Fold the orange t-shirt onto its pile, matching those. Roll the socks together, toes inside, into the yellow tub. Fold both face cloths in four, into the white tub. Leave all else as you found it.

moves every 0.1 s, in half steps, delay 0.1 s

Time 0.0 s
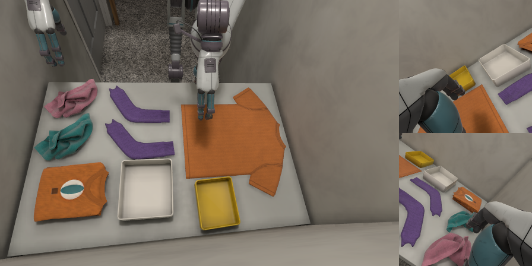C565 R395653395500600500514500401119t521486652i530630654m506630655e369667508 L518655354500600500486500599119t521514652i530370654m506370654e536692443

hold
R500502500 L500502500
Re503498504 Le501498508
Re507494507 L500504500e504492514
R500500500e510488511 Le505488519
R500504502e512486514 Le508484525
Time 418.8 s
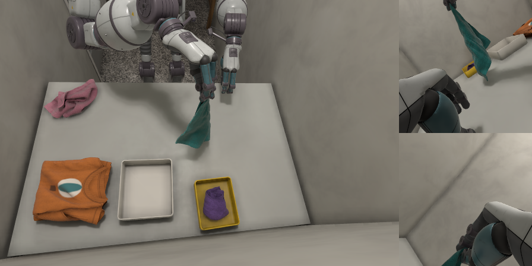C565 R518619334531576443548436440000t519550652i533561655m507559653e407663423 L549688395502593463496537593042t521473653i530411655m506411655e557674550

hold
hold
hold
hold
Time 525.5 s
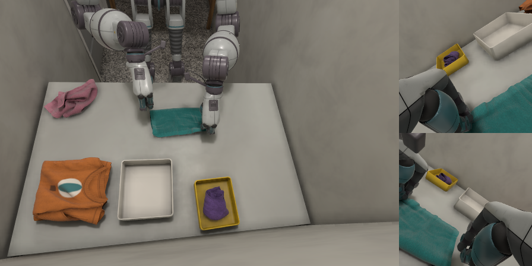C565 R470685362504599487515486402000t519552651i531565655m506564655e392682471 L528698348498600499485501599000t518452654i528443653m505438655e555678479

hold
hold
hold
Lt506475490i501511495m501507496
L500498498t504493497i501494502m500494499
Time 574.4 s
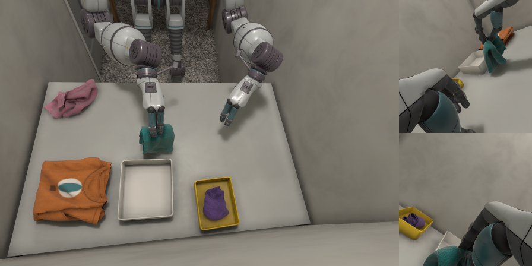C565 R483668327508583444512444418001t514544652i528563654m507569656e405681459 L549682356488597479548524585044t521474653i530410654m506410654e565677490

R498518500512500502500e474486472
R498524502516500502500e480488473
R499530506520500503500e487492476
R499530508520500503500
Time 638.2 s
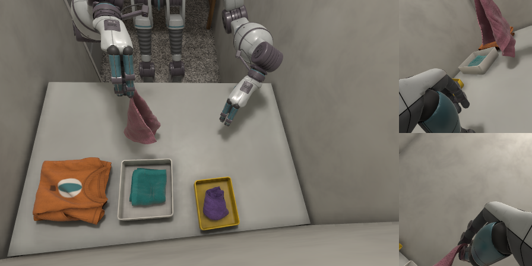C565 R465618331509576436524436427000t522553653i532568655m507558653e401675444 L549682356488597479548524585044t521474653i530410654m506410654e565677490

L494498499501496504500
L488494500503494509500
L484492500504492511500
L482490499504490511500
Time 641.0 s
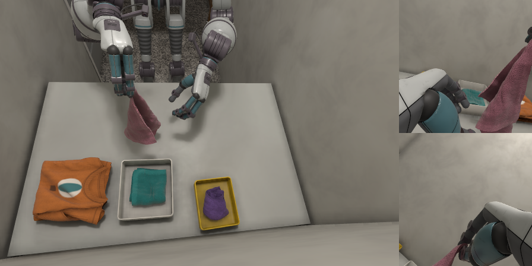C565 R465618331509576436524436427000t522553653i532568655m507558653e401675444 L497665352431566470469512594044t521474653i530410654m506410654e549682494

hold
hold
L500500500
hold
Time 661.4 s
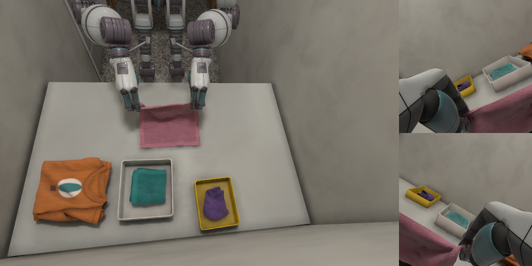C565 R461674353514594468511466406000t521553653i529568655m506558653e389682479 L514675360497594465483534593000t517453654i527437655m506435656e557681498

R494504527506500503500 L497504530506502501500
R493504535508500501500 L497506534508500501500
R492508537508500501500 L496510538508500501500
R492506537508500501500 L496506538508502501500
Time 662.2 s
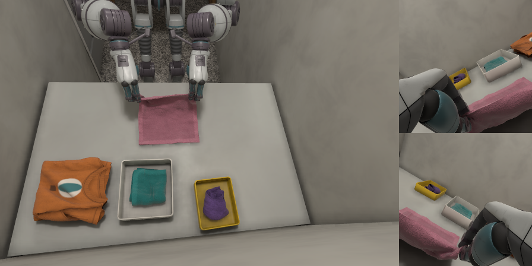C565 R460676365512596475512474404000t521553653i529568655m506558653e387682486 L512677372496596473484526595000t517453654i527437655m506435656e557681505

hold
hold
hold
R497498491502500500500 L503498494504500501500
R498498484506500501500 L504498486506500501500
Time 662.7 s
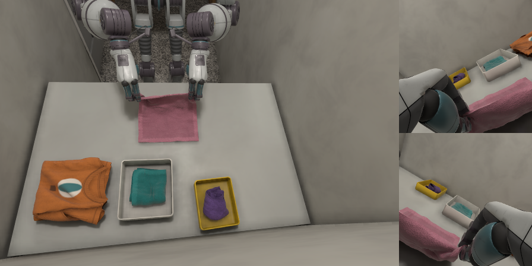C565 R460677365512596476512474404000t521553653i529568655m506558653e387682486 L512677373496596473484526595000t517453654i527437655m506435656e557681505

R499498478508500501500 L506498477506500501500
R502500476508500503500 L504502474508500501500
R502498472508500503500 L506502473510500501500
R503498470510500501500 L507500469510502501500e509492453
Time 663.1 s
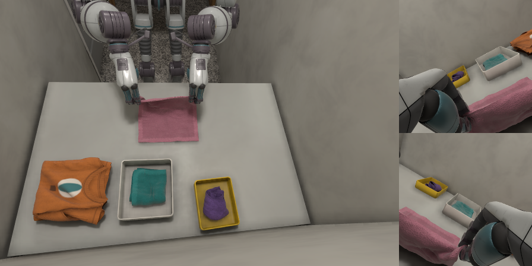C565 R460676361512597480512479403000t521553653i529568655m506558653e389682480 L513677369495597478483521596000t517453654i527437655m506435656e556681499

R501498464510500501500 L507500465510502501500e510490449
R502500460512498504500 L508502461512502502500
R505504456516498504500 L508506459516502502500
R503508454518498503500 L509510455518502503500
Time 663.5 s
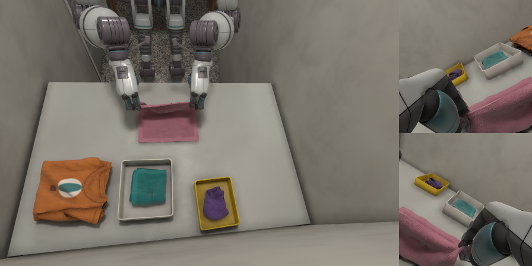C565 R461677355510599488514487402000t521553653i529568655m506558653e392681470 L514678362494599486484513598000t517453654i527437655m506436656e557680489

R504514450518500503500 L509516453517502505500
R504520450518500503500 L509520453517500505500
R505524454518498503500 L509522457518500503500
R505524456518498503500 L508522459518502503500
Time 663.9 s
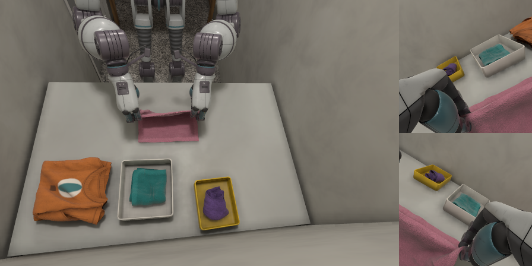C565 R462680347509600500514498401000t521553653i529569655m506558653e397679457 L515681354492600497485502599000t517453654i527437655m506436656e555677477

R504526462514498504500 L508522463516502502500
R501524466512500504500 L507522467512500502500
R502524472510500501500 L508522473510500501500
R502522476508500501500 L506520477508500501500
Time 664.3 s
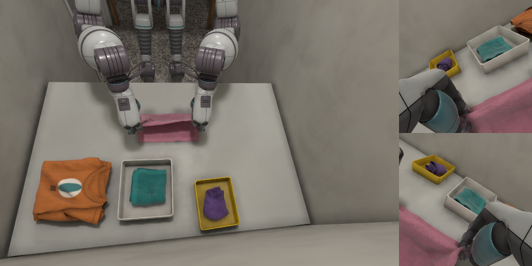C565 R463686339507599512515510402000t521553653i529569655m506558653e400676448 L516687346490599509486490598000t517454654i527437655m506436656e554675467

R501520480508498503500 L505518481508500501500
R498520484508498503500 L505516483506502501500
R500516484506500501500 L506514485506502501500
R500514488504500501500 L506512489
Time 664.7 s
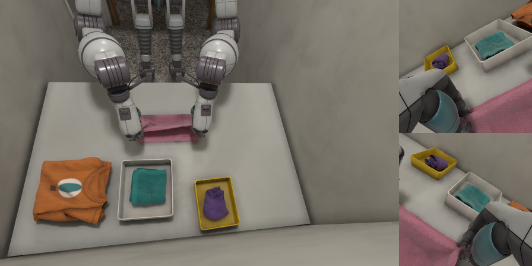C565 R464690335506598517516516403000t521553653i529569655m506558653e403675443 L516690343490598514487484598000t517454654i527437655m506436656e553673462

R499508492 L503508494
R496504497
hold
hold
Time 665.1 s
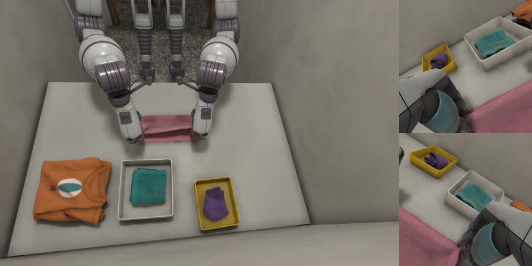C565 R464691334506598519516517403000t521553653i529569655m506558653e404674442 L517692342490598516487483598000t517454654i527437655m506436656e552672461

L504500499502500500500
hold
R496504497 L503502496
R497508495498500502500 L503506494
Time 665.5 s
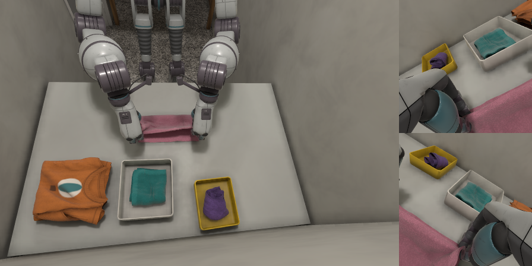C565 R464691334506598518516517403000t521553653i529569655m506558653e403674442 L517692342489598516487482598000t517454654i527437655m506436656e552672461

R497514493496500501500 L504510488502500500500
R497516491494500499500 L506514487
R498518490492502499500 L506516485504500501500
R498520490 L506516485
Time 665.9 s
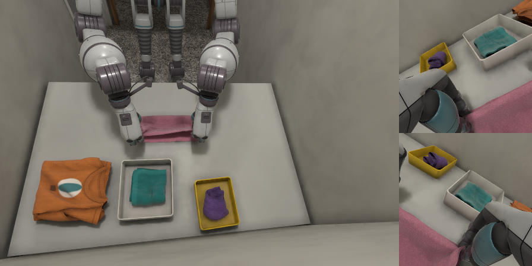C565 R464693333507598516516515402000t521553653i529569655m506558653e403675443 L517694340489598517488481597000t517454654i527437655m506436656e552672459

R497516491494500501500 L506512487
R497512493 L505510491502500500500
L505506495
hold
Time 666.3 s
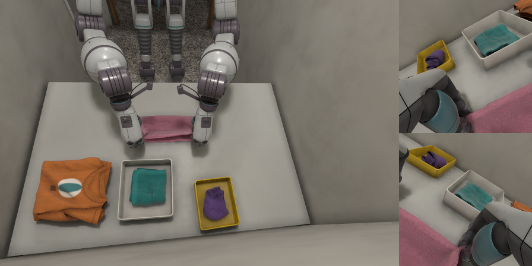C565 R464697331507599512516511402000t521553653i529569655m506558653e403675445 L517697337489597520488479597000t517454654i527437655m506436656e551671457

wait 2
R496498497498500500500t503523490i500483493m500496497 L504498499t507473490i502517493m500509495
Rt502506496i500495497m499508501 L505498497t505489495i502502498m500498497
R495498495t501489500i500511500m499517501 L505496497t504507499i502487501m500486499
R497498495498500502500t501488500i499515500m500521502 L503496496t503513500i500483501
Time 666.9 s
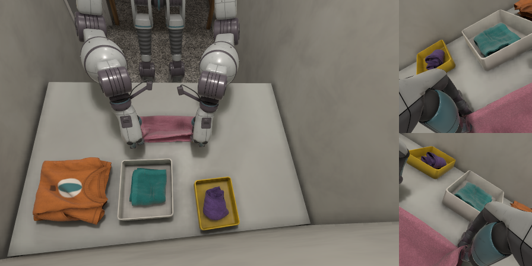C565 R464697331508599512516510402000t521553653i531569655m506560653e403675445 L517697337489597520488479597000t519453653i530436655m505435655e551671457

Rt501479501i499513500m500513500 L503496496t502516501i500482500m500485501
R500498498498500500500t500487500i500506499m500509500 L501498496t500509500i500490499m500492500
R498498498498500500500t500493500i500501499 L501498496t500502500i500497499m500496500
R498498498498500500500t500499500i500499500 L501498496
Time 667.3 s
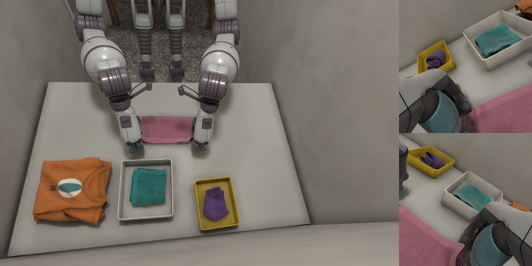C565 R464696330507599510515509402027t522534653i530583655m506580654e403675445 L518697336489597520488479597030t522467653i530417655m506418654e551670456

R500498498498500500500 L501500496
R500498498 L501500496
R498498498498500500500 L501498496e513496496
Le521492495
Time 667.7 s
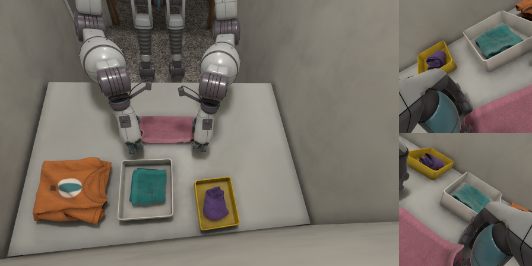C565 R464696329507599509515508402029t522533653i530583655m506583654e402675445 L518696335489597520488479597030t522467653i530417654m506417654e551670455

L502500498
hold
hold
hold
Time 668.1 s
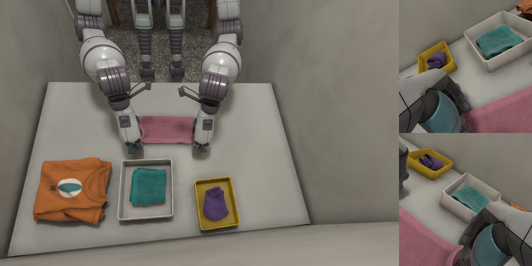C565 R463696329507599509515507401029t522533653i530583655m506583654e402675445 L518696335489597520488479597030t522467653i530417654m506417654e554669454

hold
hold
R500492500498500500500 L502490498498498500500
R496482499496500501500 L505480497496498499500
R492474499494502501500 L507472497494500497500
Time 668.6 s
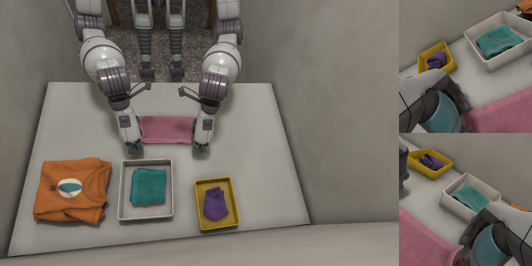C565 R463695329507599508515507401029t522533653i530583655m506583654e402676445 L518696335489597519487479597030t522467653i530417654m506417654e554669454

R490472500493502503500 L509470497494500497500
R488470500491500503500 L512466498492500497500
R486468500491498503500e478496499 L518466501490500497500
R479470503491498503500 L525468508486506496500
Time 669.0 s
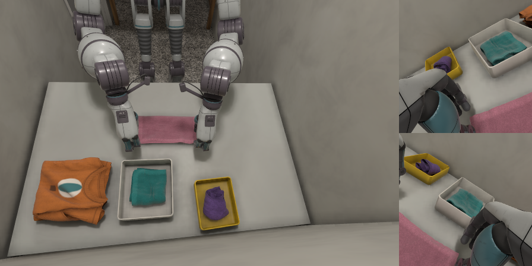C565 R462691329506600504514503401029t522533653i530583655m506583654e400675446 L520690334490598516487483598030t522467653i530417654m506417654e555668454

R473474506493496505500 L530472513484512496500
R470476510493494503500 L534474517482514497500
R470478514493494503500 L537480522482514497500
R472484514493494503500 L537486522484512498500
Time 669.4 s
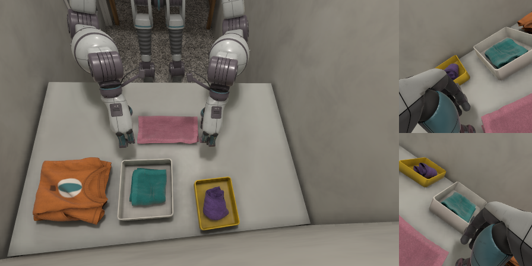C565 R456684330503600498517497402029t522533653i530583655m506583654e394675447 L526683336494600504493495600030t522467653i530417654m506417654e562669460

R476490515495496503500 L533490521488510496500
R478494513498496502500 L528494518490508497500
R482496509498498502500 L520498515492508499500
R487498504 L513500508
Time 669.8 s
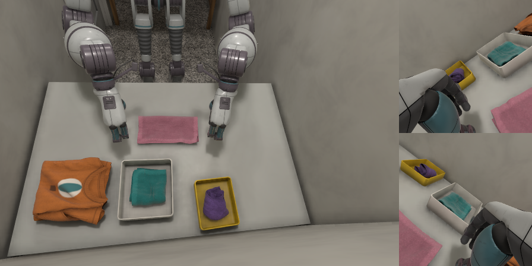C565 R451682333502600494521494402029t522533653i530583655m506583654e388675450 L533681340497600495500505600030t522467653i530417654m506417654e570669468

L506498503
L500500500500500500500
hold
L500502500
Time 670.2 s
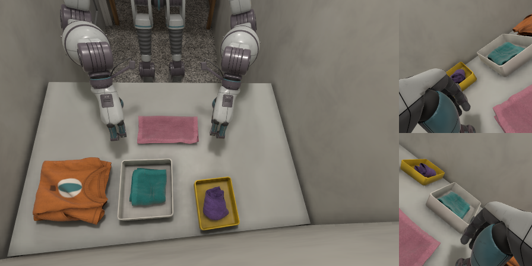C565 R449681333501600493521493403029t522533653i530583655m506583654e387675451 L534680341496600493502507600030t522467653i530417654m506417654e572669471

Re523508508
Re546518515
Re562522519
Re564520520
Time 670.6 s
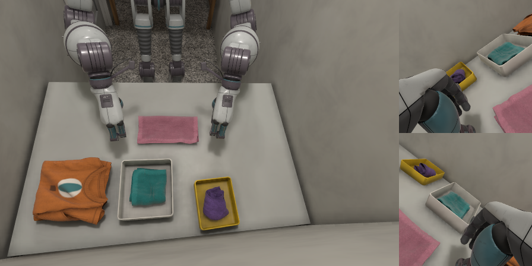C565 R449681333501600493521493402029t522533653i530583655m506583654e391676452 L534681341497600493502507600030t522467653i530417654m506417654e572669471

R502498500e560516517
Re539508510
hold
R498500500500500500500
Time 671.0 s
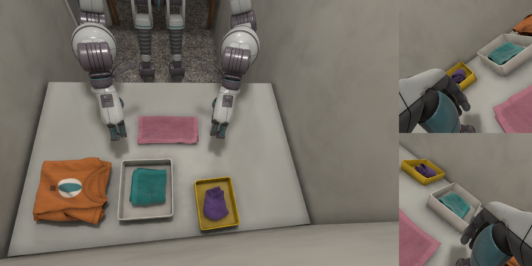C565 R450681333501600493521493402029t522533653i530583655m506583654e403680456 L535681341496600493502507600030t522467653i530417654m506417654e572669471

R500500500
hold
hold
hold
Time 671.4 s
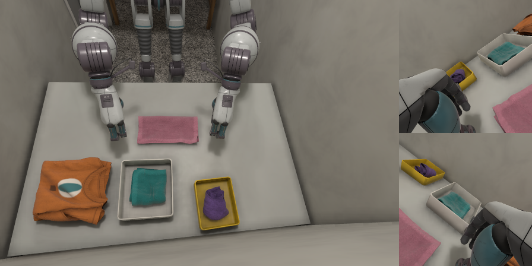C565 R449681333501600493521493402029t522533653i530583655m506583654e403680456 L534681341497600493502507600030t522467653i530417654m506417654e572669471

Le469516501
Le443526503
Le431530504
L498498500e431526500
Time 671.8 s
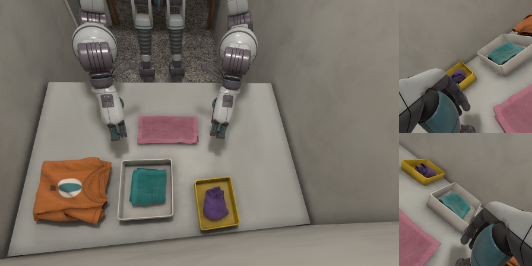C565 R450681333501600493521493402029t522533653i530583655m506583654e403680456 L535681341496600493503507600030t522467653i530417654m506417654e566672471

Le429524499
Le439518499
hold
L500502500
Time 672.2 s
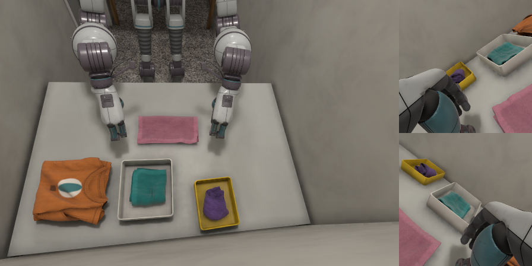C565 R450681333501600493521493403029t522533653i530583655m506583654e403680456 L534680341496600493502507600030t522467653i530417654m506417654e553676471

hold
hold
hold
R504500501500494500500t500499500i500502500m500502500e484496496 L500500502500502500500
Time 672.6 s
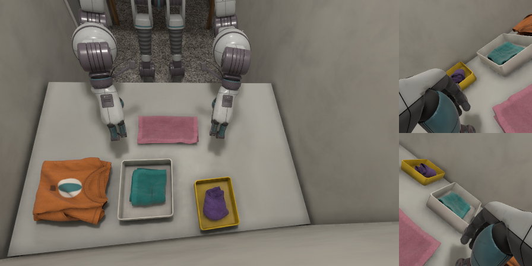C565 R450681333501600493521493402029t522533653i530583655m506583654e403680456 L535681341497600493502507600030t522467653i530417654m506417654e552677471

R510502503500490500500t500495500i500505500m500505500e469492489 L502500502498504500500
R514500504500486500500t500493500i500507500m500507500e462490486 L504500503498504500500
R517502505502484500500i500505500e464488484 L505500505498504500500
R518500503502482500500e472488484 L505498505496506499500
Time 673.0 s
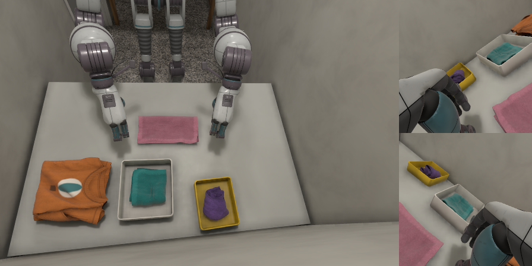C565 R451681334501600493526493404036t521530653i530586655m505586654e398678454 L535681341497600492504508600030t522467653i530417654m506417654e553677472

R519502505502480500500 L507500505496506499500
R521504509502476500500 L507502507496508501500
R523502508502474500500 L509498507496508501500
R525500508502470500500 L509498509496510499500
